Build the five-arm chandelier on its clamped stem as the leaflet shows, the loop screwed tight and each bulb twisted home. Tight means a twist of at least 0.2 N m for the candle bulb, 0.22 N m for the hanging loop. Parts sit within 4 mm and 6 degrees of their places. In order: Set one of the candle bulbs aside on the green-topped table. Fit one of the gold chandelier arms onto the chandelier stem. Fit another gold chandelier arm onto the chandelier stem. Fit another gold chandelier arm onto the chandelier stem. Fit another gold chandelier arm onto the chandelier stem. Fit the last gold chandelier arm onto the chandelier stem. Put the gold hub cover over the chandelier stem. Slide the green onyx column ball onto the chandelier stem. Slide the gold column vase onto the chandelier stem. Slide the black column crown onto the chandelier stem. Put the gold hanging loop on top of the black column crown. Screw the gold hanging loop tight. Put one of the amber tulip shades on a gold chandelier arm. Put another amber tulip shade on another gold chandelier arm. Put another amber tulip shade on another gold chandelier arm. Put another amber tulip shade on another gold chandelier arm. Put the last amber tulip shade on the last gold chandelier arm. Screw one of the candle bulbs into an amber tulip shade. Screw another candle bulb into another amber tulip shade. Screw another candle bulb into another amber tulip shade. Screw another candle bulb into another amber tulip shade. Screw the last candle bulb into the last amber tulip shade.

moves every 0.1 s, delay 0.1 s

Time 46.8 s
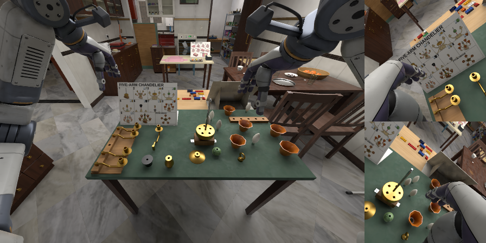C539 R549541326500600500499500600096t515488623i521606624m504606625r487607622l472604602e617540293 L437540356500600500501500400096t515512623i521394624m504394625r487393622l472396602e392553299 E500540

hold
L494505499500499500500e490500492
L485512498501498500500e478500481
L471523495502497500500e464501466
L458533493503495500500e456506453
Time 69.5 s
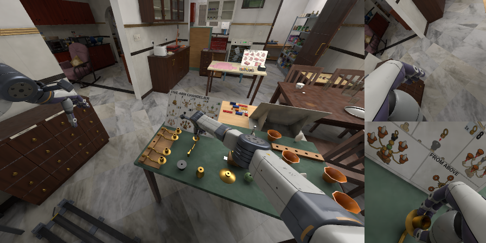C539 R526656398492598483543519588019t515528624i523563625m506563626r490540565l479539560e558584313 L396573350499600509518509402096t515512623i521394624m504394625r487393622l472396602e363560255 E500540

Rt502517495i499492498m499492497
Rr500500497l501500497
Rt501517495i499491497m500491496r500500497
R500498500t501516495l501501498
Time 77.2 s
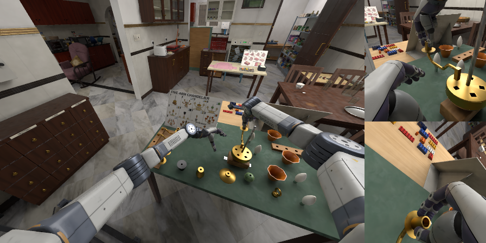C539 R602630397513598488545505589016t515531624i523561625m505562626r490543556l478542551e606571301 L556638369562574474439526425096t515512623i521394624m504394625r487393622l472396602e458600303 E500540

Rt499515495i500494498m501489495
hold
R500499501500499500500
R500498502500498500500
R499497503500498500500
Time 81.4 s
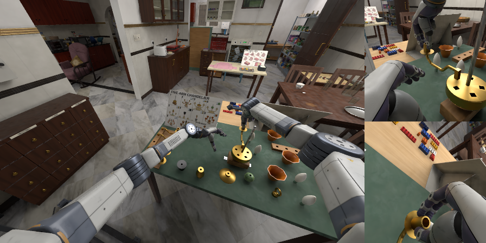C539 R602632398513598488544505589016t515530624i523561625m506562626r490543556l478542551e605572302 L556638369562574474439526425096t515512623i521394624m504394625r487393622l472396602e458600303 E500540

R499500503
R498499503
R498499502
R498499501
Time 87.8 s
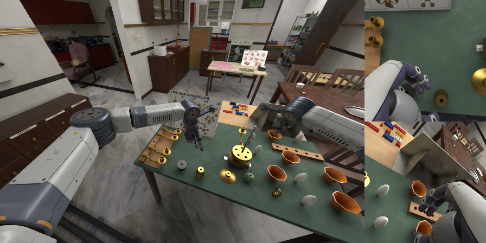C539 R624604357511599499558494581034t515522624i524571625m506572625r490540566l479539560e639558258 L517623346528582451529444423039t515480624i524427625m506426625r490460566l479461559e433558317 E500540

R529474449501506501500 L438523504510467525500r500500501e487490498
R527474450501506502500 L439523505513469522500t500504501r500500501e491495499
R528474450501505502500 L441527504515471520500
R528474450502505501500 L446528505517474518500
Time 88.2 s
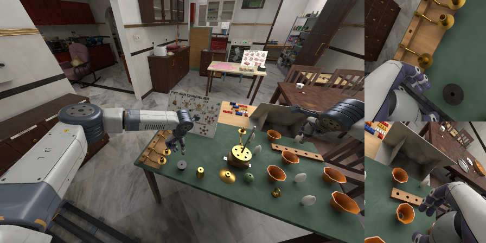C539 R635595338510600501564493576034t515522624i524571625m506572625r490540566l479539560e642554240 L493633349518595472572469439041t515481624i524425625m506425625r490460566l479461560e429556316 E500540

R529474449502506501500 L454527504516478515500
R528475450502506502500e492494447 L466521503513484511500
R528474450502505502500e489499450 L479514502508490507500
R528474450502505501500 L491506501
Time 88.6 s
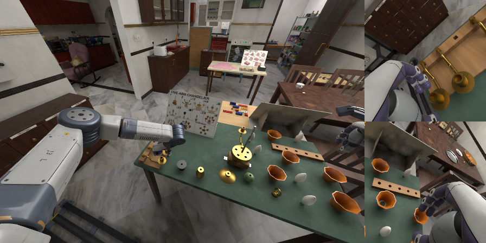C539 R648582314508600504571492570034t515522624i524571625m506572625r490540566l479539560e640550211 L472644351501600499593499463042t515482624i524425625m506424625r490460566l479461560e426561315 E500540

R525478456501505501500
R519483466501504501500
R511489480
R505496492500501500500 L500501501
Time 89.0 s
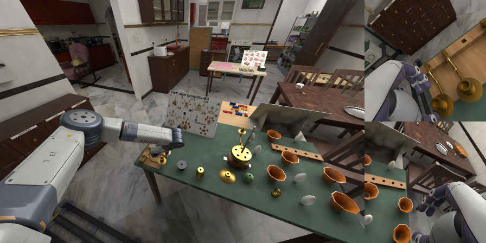C539 R657575298507600506575491565034t515522624i524571625m506572625r490540566l479539560e635551198 L471645352499600500594501465042t515482624i524425625m506424625r490460566l479461560e426562316 E500540

hold
hold
hold
L500505500
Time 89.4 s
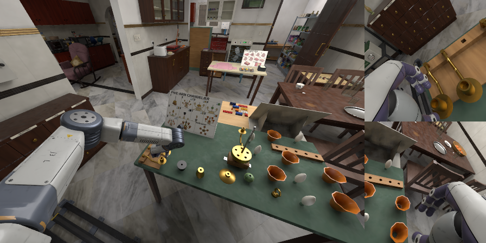C539 R658574296507600506575491565034t515522624i524571625m506572625r490540566l479539560e635551197 L471645351499600500594501465042t515482624i524425625m506424625r490460566l479461560e426562315 E500540

L500511500
L499519499501499500500
L499522499
L499519500
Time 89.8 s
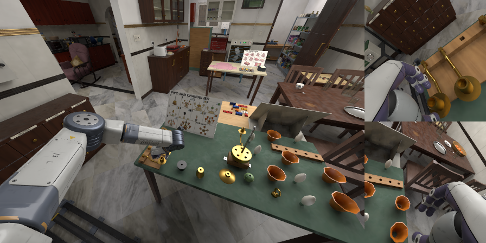C539 R658574297507600506576491565034t515522624i524571625m506572625r490540566l479539560e635551197 L470651351499600501594501466042t515482624i524425625m506424625r490460566l479461560e427566315 E500540

L500512500e505504501
Le503501501
hold
hold
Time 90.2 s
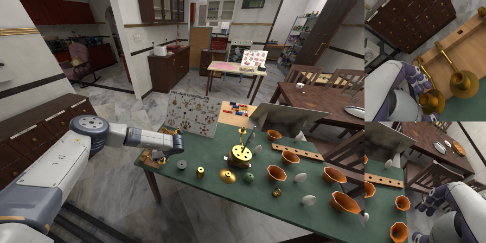C539 R658573297507600506576491565034t515522624i524571625m506572625r490540566l479539560e635551197 L471655351499600501594501466042t515482624i524425625m506424625r490460566l479461560e428567315 E500540

R500500500 Lt500493500i500505500m500505500
Lt500487500i500511500m500511500
Lt500487500i500511500m500511500
Lt500489500i500511500m500511500
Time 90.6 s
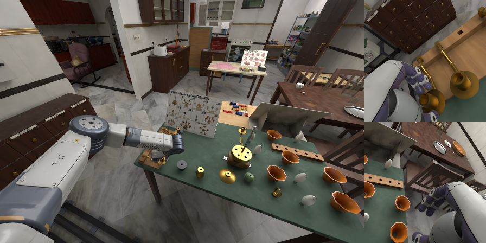C539 R658573297507600506576491565034t515522624i524571625m506572625r490540566l479539560e635551197 L470655351499600501594501466030t515476625i524430625m506430625r490460566l479461560e428567315 E500540

Lt500499499i500499500m500499500l500500499
Lt501494497i499500499m500499499r500500498l500500498
Lt501487495i499503498m500502497r500500497l501500497
Lt501485495i499505498m500505497r500500497
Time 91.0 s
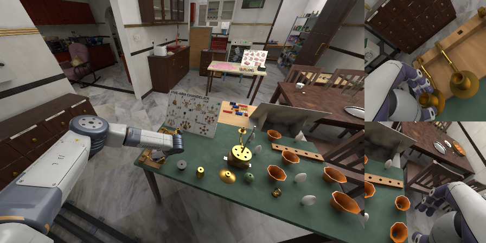C539 R658574297507600506576491565034t515522624i524571625m506572625r490540566l479539560e635551197 L471655351499600501594501466019t515469624i523436625m506435624r490460565l479461559e428567315 E500540

Lt501486496i499507498m500506498r500500497l501500497
Lr500500497
Lr500500497l500500498
L499499500500500501500t501486496r500500497l500500498
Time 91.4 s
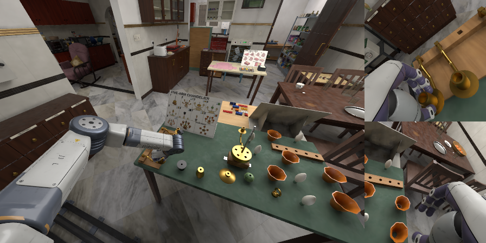C539 R658574297507600506576491565034t515522624i524571625m506572625r490540566l479539560e635551197 L470655351499600501594501466017t515468623i523437624m506436624r490460561l479461555e428567315 E500540

L500498500500500502500l500499498
L500495500501500502500r500499497l500499498
L500492500501500502500
L500488500
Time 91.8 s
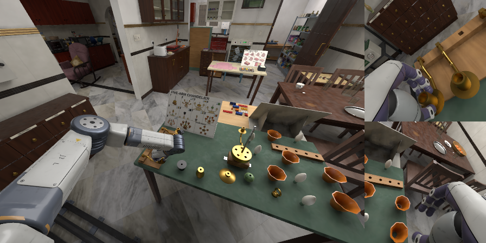C539 R658574297507600506576491565034t515522624i524571625m506572625r490540566l479539560e635551197 L470653351497600502594504466016t515468623i523436625m506436624r490460558l479460553e429566315 E500540

L501486500500500501500m500506498r499499499l500499499
L501487500
L501489500
L501490499t500489497i499508498m500508497r500499499l500499499
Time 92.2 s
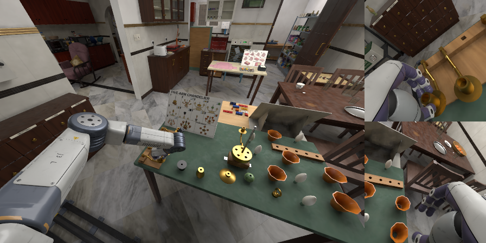C540 R658573296507600506576491565034t515522624i524571625m506572625r490540566l479539560e635551197 L470650351496600502594505466016t516467623i524436625m506435625r490459557l478459552e429564315 E500540

Lt500488496i499509498m500509496
R500500500 L500502500t501494498i500503500m500504499r500498499
Lt501496499i500502500
Lt499511504i501494502m500494503r500502510l501503509
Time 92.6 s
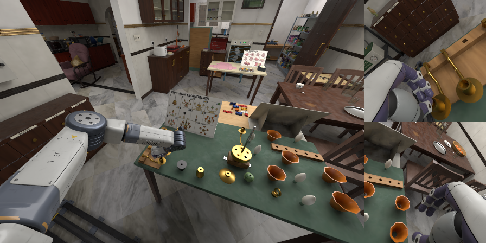C539 R658573297507600506576491565034t515522624i524571625m506572625r490540566l479539560e635551197 L471648351496600502594505466000t516455620i523444623m506444622r490457556l478458551e429563316 E500540

Lt499505502i500499501m500498502r500503509l501503508
L500499499t499509503i501497501m500497502r500502508l501502507
L500495499t500498500i500501500m500501500r500500502l500500501
L501489500500501500500t501491498i499504499m500504499r500499498l500500498
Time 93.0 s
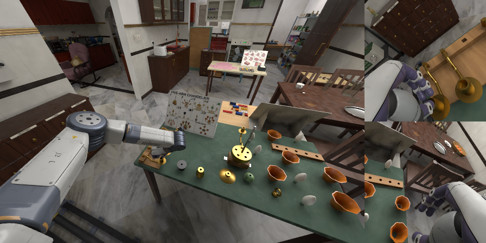C539 R658573297507600506576491565034t515522624i524571625m506572625r490540566l479539560e635551197 L471648351495600502594505466007t515463623i524441625m506440624r490460565l479461559e428563316 E500540

L508480499500509500500t500502501i500501501m500501501r500500501l500500501e498483501
L517470496500518500500t500500501i500501500m500501500r500500501l500500501e498475501
Re499497499 L525464494499525499500t499508502i501498501m500499501e499470501
L530461493499530499500e497468499
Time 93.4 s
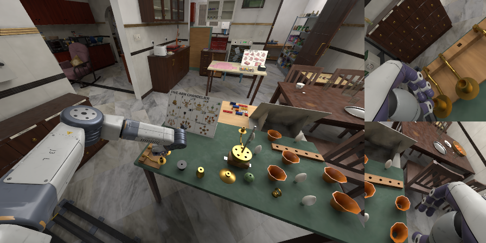C539 R658574297507600506576491565034t515522624i524571625m506572625r490540566l479539560e635550197 L475638350496600503587505450003t515461624i523443625m506442625r490460566l478461559e428554316 E500540

L532464493499533499500e498470498
L534467494499533499500
L536475493499533499500
L539482491499533499500
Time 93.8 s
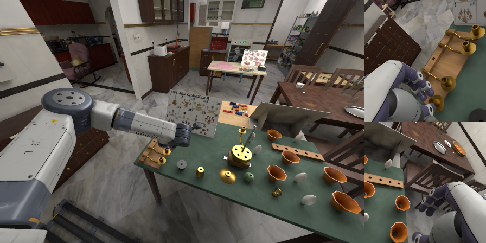C539 R658573297507600506576491565034t515522624i524571625m506572625r490540566l479539560e634549197 L487624348498600502560503420009t515465624i524441625m506442625r490460566l478461559e427544315 E500540

L542490491499532500500e511491501
Re500502500 L545497491499532500500e515495502
L547502491499532499500e516498502
L549505491499532499500
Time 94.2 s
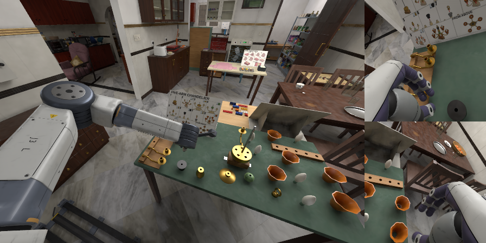C539 R658573297507600506576491565034t515522624i524571625m506572625r490540566l479539560e635550197 L507620344499600501510501400009t515465624i524441625m506442625r490460566l478461559e434540316 E500540

L549506491499532499500
L549507490498533500500e520507503
L549507490498533500500e523505502
L549508490499532499500e525505501
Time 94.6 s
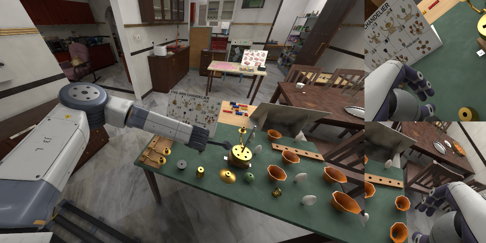C539 R658573297507600506576491565034t515522624i524571625m506572625r490540566l479539560e635550197 L528622339498600499462498407009t515465624i524441625m506442625r490460566l478461559e443543317 E500540

L549508490499532499500
L548507491499531500500e526515500
L540505493499526500500e520522500
Re500500501 L528504495500518499500e513525501
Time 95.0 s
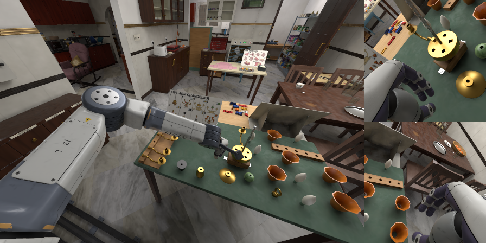C539 R658573297507600506576491565034t515522624i524571625m506572625r490540566l479539560e635550197 L548625335497600498425497434009t515465624i524441625m506442625r490460566l478461559e454548317 E500540

L514502498500509499500e505517501
Re500498499 L505501499e502505499
Le500502500
hold
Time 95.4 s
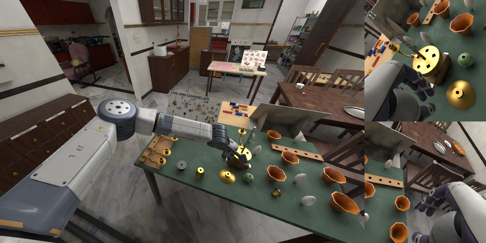C539 R658574297507600506576491565034t515522624i524571625m506572625r490540566l479539560e635551197 L554626334497600499418497443009t515465624i524441625m506442625r490460566l478461559e456553317 E500540

L498500501t500506500i500494500m500494500
Re500499500 L489503503500492500500t500516500i500483500m500483500e489510501
L477506505500483500500i500485500e482514502
Re500499499 L461509507500471500500e475512502
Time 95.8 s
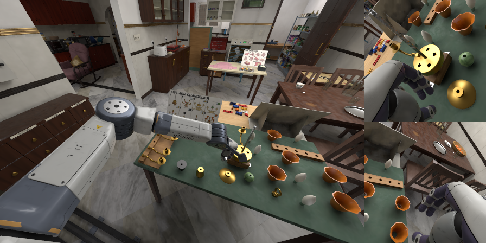C539 R658573297507600506576491565034t515522624i524571625m506572625r490540566l479539560e634551197 L551627335498600498422497437030t515475624i524430626m506430625r490460566l478461559e451556317 E500540

L449511510500462500500e472509501
Re500495499 L444512512501457499500e473509500
L443514512501457500500e477513498
Re500496499 L443513512501456501500e480511498
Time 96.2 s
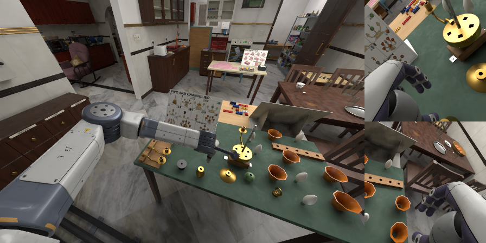C539 R658573297507600506576491565034t515522624i524571625m506572625r490540566l479539560e635549197 L530631339500600498467498406041t515481624i524425626m506425625r490460566l478461559e439560317 E500540

L443515511500457501500e484512498
L442514512501456501500e483513497
L443513512501456501500e484514496
L442513512500456501500e486510496
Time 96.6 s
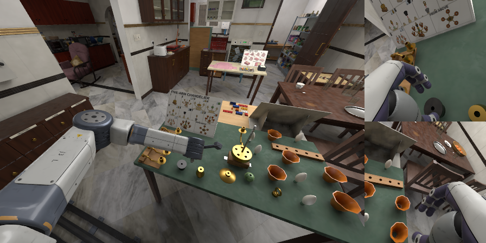C539 R658573297507600506576491565034t515522624i524571625m506572625r490540566l479539560e635550197 L506636344501600500529500404041t515481624i524425626m506425625r490460566l478461559e432565316 E500540

L442514511500456501500e485509496
L443513512500456502500e487510496
L445514511500458502500e487513495
L455511509500466501500
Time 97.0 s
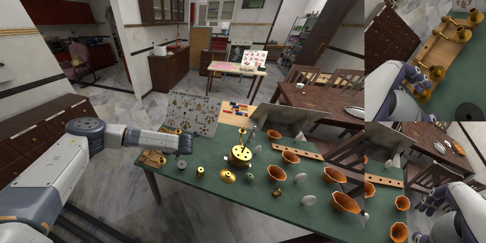C539 R658573297507600506576491565034t515522624i524571625m506572625r490540566l479539560e635550197 L482642349500600501580501440041t515481624i524425626m506425625r490460566l478461559e425570314 E500540

L468507506500476501500
L484504503499487501500
hold
hold
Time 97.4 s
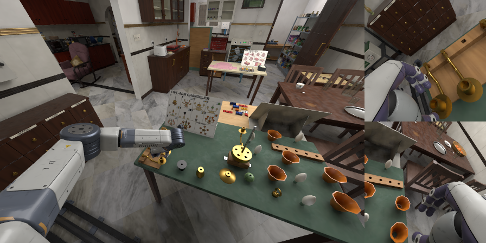C539 R658573297507600506576491565034t515522624i524571625m506572625r490540566l479539560e635550197 L471645351499600501594501466041t515481624i524425626m506425625r490460566l478461559e423572312 E500540

hold
L500500500
hold
L499503500
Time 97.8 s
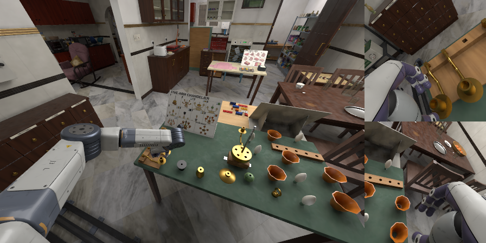C539 R658573297507600506576491565034t515522624i524571625m506572625r490540566l479539560e635550197 L471645351499600501594502466041t515481624i524425626m506425625r490460566l478461559e423572313 E500540

L499508499
L499514499500501501500
L499521499499502501500
L499521499
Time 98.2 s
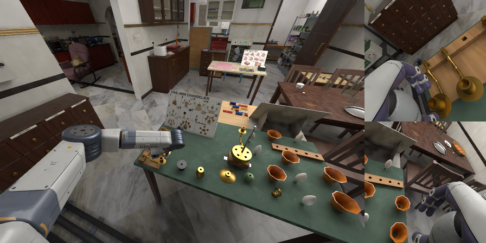C539 R658573297507600506576491565034t515522624i524571625m506572625r490540566l479539560e635550197 L470649351498600500594502465041t515481624i524425626m506425625r490460566l478461559e424575312 E500540

L499516499
L500508500
hold
hold
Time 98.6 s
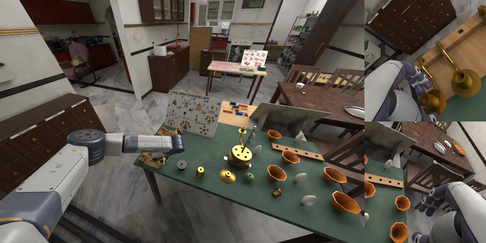C539 R658573297507600506576491565034t515522624i524571625m506572625r490540566l479539560e635550197 L470655351498600499593502465041t515481624i524425626m506425625r490460566l478461559e424578311 E500540

Lt500493500i500506500m500506500
Lt500487500i500512500m500512500
Li500513500m500512500
Lt500490500i500506500m500511500
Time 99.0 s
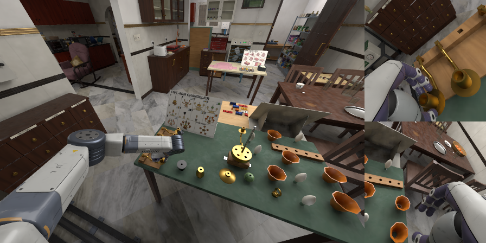C539 R658573297507600506576491565034t515522624i524571625m506572625r490540566l479539560e635550197 L470655351498600500593502465021t515472624i524436626m506435625r490460566l478461559e424578312 E500540

Lt500502500i500506500m500505500
Lt501498499i499503499m500501499
Lt501491497i499506498m500503498r500500498l501500498
Lt501486496m500504498r500500497
Li499505498m500504498r500500497l501500497
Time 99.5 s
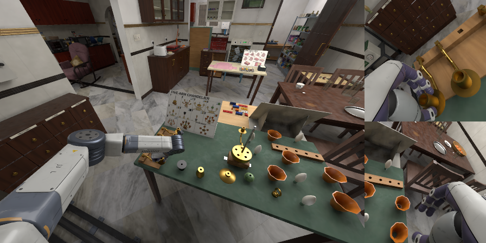C539 R658573297507600506576491565034t515522624i524571625m506572625r490540566l479539560e635550197 L470655351498600500593502465017t515471624i524439625m506438625r490460564l479461558e424578311 E500540

Lt501487497i499507498m500505498r500500497
Lr500500497l501500498
L500499500500500501500r500500497l500500498
L500499500501500502500t502487496m500506498r500500497l500500498
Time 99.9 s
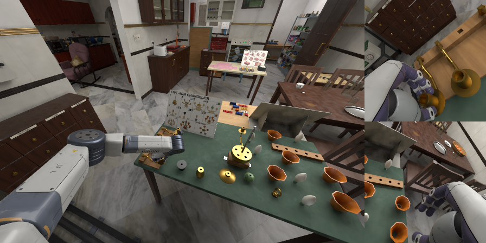C539 R658573297507600506576491565034t515522624i524571625m506572625r490540566l479539560e635550197 L470655351497600500593502465017t515470624i524439626m506438625r490460560l479461555e425578312 E500540

L500497500501500503500t502486496l500500498
L500495500501500503500r500499497l500499498
L501495500i498508497l500499498
L501496500m499507497e502495502
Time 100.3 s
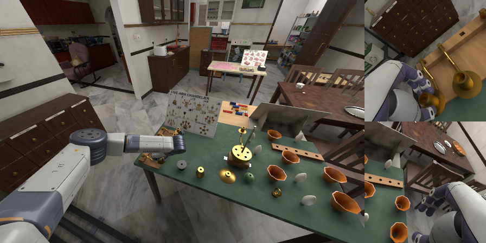C539 R658573297507600506576491565034t515522624i524571625m506572625r490540566l479539560e635550197 L470653351494600501593506465016t515470624i524438626m507438625r490459558l479460553e426578312 E500540

Lt501486496i498509497r500499499l500499499
hold
hold
L500498500500500501500t502485495r499499499l500499499
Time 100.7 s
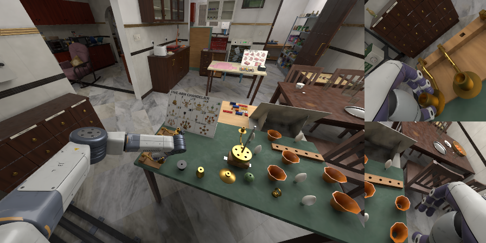C539 R658573297507600506576491565034t515522624i524571625m506572625r490540566l479539560e635550197 L470653351494600501593506465016t514470624i524438625m506438625r490458556l478459551e426576312 E500540

L500496500t502484495
L500492501501500501500i498510497m500508496
L500489501501500501500r500499500
L500489501
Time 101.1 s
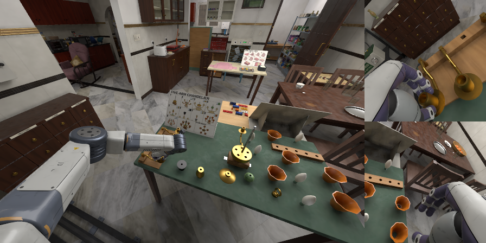C539 R658573297507600506576491565034t515522624i524571625m506572625r490540566l479539560e635550197 L470650351493600502593507465016t515469624i524438626m506438625r490458556l478458551e426576313 E500540

L501491500500500501500
hold
Lm500505498
hold
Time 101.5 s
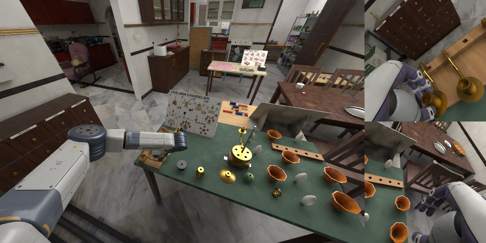C539 R658573297507600506576491565034t515522624i524571625m506572625r490540566l479539560e635550197 L470647351492600502593508465015t514469624i524438626m506440624r490457556l478458551e426574313 E500540

hold
L500495500
L500490500
L502482500500503500500
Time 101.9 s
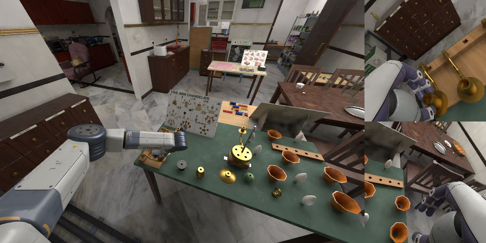C539 R658573297507600506576491565034t515522624i524571625m506572625r490540566l479539560e635550197 L470646351492600502593508465015t514469624i524437626m506440624r490457556l478458551e426573313 E500540

L506477498500507500500
L516470496500517500500e498477504
L525466495500526500500e498472504
L530463494500531500500e498472503
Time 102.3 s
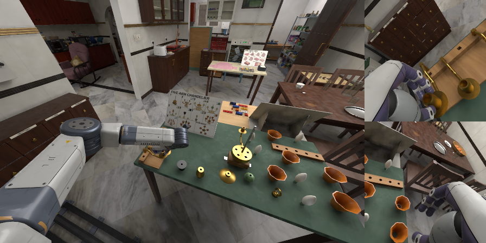C539 R658573297507600506576491565034t515522624i524571625m506572625r490540566l479539560e635550197 L477634350493600504583508444015t514469624i524437626m506440624r490457556l478458551e425565314 E500540

L531465493500532500500e499474502
L532470493500532500500i498512496e500474502
Re500499500 L533476493500531500500e502478500
L537482492500532500500e504484501
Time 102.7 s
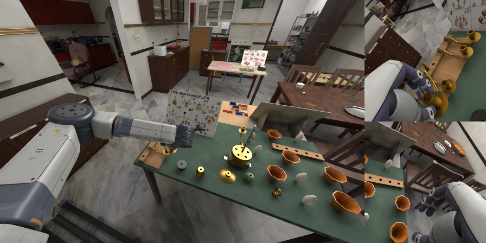C539 R658573297507600506576491565034t515522624i524571625m506572625r490540566l479539560e635550197 L490620347495600506549508413015t514469624i524438626m506440624r490457556l478458551e425554315 E500540

L539488492500532499500e506489501
L541496491500531499500e509494502
Re500499500 L543501491500531499500e511498502
L544505491500531499500e512501502
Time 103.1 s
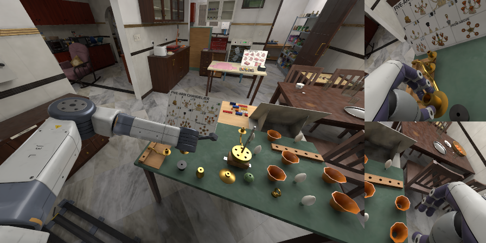C539 R658574297507600506576491565034t515522624i524571625m506572625r490540566l479539560e635550197 L508619344498600508504508400015t514469624i524438626m506440624r490457556l478458551e429552316 E500540

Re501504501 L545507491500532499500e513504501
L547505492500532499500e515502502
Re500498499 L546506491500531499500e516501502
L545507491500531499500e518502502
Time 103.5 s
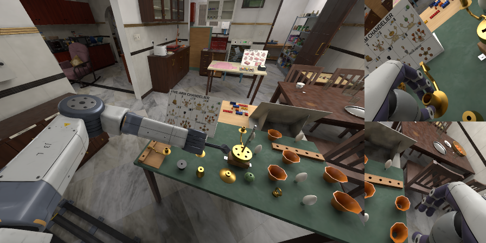C539 R658572297507600506576491565034t515522624i524571625m506572625r490540566l479539560e635550197 L527620340502600507459507409015t514469624i524438626m506440624r490457556l478458551e435550317 E500540

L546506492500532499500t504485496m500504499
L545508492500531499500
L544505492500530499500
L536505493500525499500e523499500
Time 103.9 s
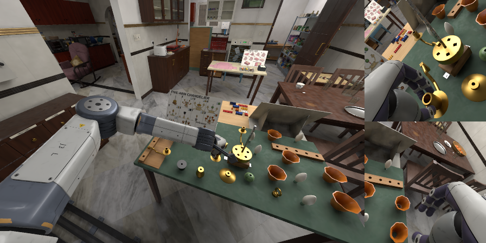C539 R658573297507600506576491565034t515522624i524571625m506572625r490540566l479539560e635550197 L544623337504600506426507433015t515469624i524437626m506440625r490457556l478458551e442552318 E500540

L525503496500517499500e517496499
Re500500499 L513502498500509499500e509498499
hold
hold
